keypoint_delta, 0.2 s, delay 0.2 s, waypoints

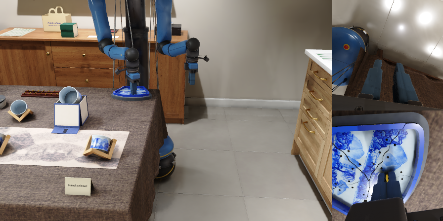R -186 701 1757, 0 100 0, 46 0 -89, 5. L 153 657 1811, 0 100 0, 13 0 -99, 22. Base. Camera 1515, 0 42 91, 100 0 0

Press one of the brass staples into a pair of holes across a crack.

R500500500499499504503500496 L499500501500499499500500499 B500500500
